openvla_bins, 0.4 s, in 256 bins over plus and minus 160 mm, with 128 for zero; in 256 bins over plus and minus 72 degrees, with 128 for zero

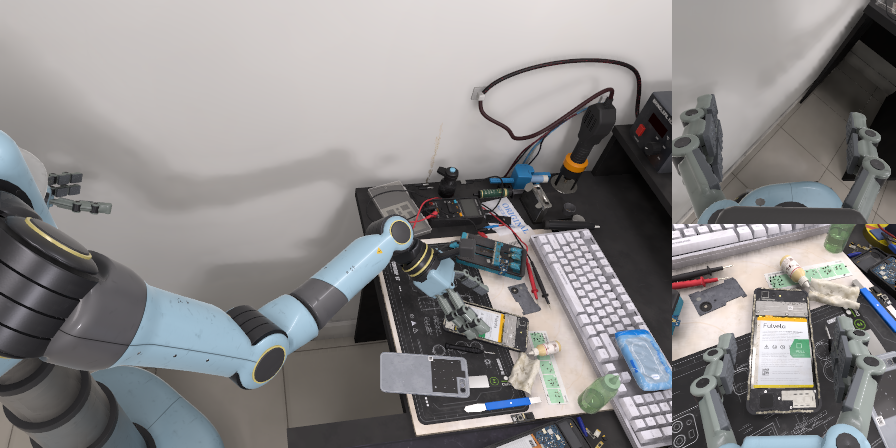R 268 160 991, 76 60 23, -28 64 -72, 84. L -472 -56 1056, 63 -5 78, 72 41 -56, 104. Camera 1656, 5 -63 -77

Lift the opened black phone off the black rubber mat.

128 133 135 128 128 127 199 128 128 128 128 128 128 255
